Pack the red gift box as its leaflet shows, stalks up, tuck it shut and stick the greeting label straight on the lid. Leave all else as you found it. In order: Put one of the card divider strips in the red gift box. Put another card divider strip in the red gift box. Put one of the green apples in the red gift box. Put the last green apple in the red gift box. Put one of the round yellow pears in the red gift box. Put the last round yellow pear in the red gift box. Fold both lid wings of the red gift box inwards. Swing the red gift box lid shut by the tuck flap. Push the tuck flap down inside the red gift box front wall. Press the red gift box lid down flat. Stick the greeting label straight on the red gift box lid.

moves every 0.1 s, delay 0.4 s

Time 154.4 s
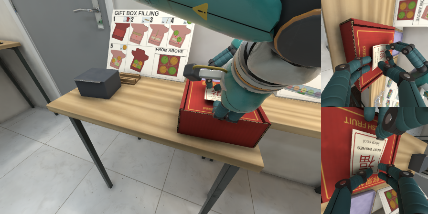C536 R541543334454588514412452507011t500487644i512515647m488515646e595490256 L536537312520570568524429566015t500516646i512485646m488483646e464479311 E520537

R496508477t500481504 L475485499e481485506
R495510476t500483503 L479489500
R495511476t500485503 L488494500
R495510476t500487503
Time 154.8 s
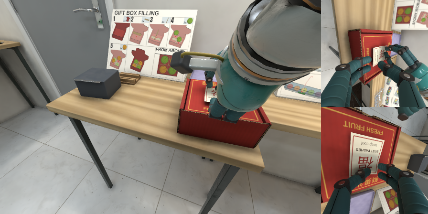C536 R540541331454587514412452507016t500482646i512515647m488515646e596490255 L530531306521570569524428566014t500516646i512485646m488485646e465468312 E520537

R496505480t500488503
R497500485t500489502
R499492491t500491502
R500486495t500494501
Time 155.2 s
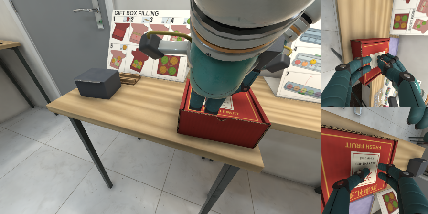C536 R538541323454588515412453507018t500480646i512515647m488515646e602491251 L523527306521570568524429566014t500516646i512485646m488485646e459464314 E520537

R500488499t500503500
Rt500511498 L500500500
Rt500512497
hold
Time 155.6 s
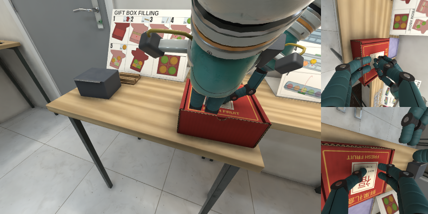C536 R537540318454588513412453507025t500473648i512515647m488515646e605491248 L523527306520570569524429566014t500516646i512485646m488485646e459464314 E520537

hold
hold
L500502500
R499502499
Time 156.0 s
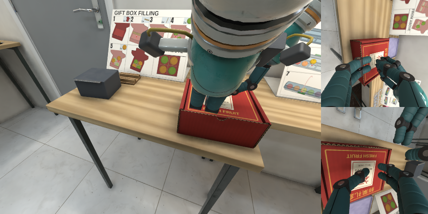C536 R537537318454588513412453507017t500481646i512515647m488515646e605489248 L523527306520570569524429566014t500516646i512485646m488485646e459464314 E520537

hold
hold
hold
R512494499500500499500t500492500i500508500m500509500 L492498503t500509500i500491500m500492500
R524487498499500498500t500485500i500515500m500515500 L484495506t500516500i500484500m500485500
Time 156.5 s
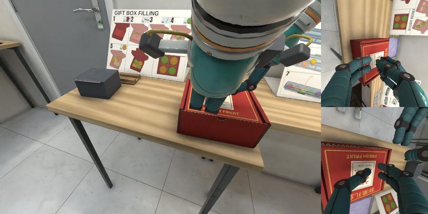C536 R537537317454588513412453507015t500483645i512515647m488515646e605489248 L523527306520570569524429566014t500516646i512485646m488485646e459464314 E520537

R533480498499500497500m500514500 L477491508
R538479497499500496500 L474490509
R539478497499500496500 L473490509t500503500
R537479498499500496500 L475491509i500499500e470486501
R532482498499500497500m500501500 L478492508
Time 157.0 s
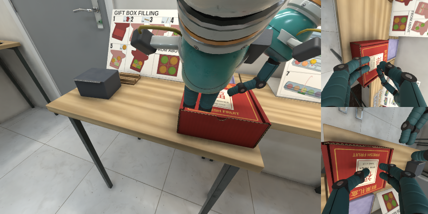C536 R542534317455588513411454508027t500477646i512521647m488521647e607487246 L520526307520570569524428566027t500523646i512479646m488479646e455463315 E520537

R525486498499499497500 L483493506
R514492499 L491497503
Re502494500 L497499501
hold
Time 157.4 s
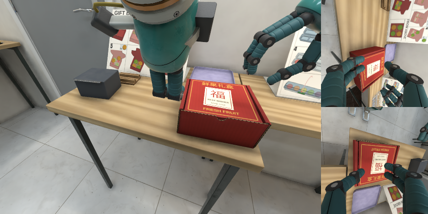C536 R558525316460591512409459508044t500469645i512530647m488530647e614480242 L509522311521570569524428566045t500532646i512469646m488470646e442458316 E520537

hold
hold
hold
hold
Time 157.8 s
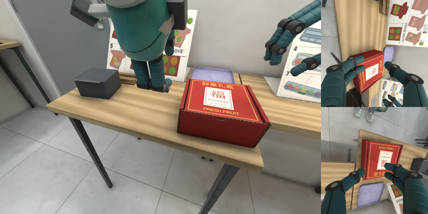C536 R565521315463592511408462508045t500469645i512530647m488530647e616477241 L504520313521570569524429566045t500532646i512469646m488470646e436456316 E520537

hold
hold
hold
hold
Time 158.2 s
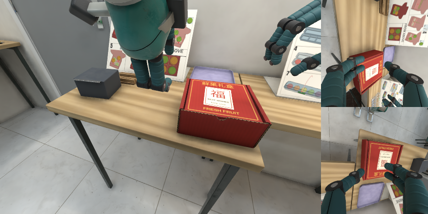C536 R565521315463592511408462508045t500469645i512530647m488530647e616476241 L504519313520570569524429566045t500532646i512469646m488470646e436456316 E520537

hold
hold
hold
hold
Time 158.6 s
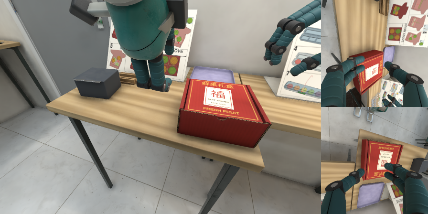C536 R565521315463592511408462508045t500469645i512530647m488530647e616476241 L504519313520570569524429566045t500532646i512469646m488470646e436456316 E520537

done
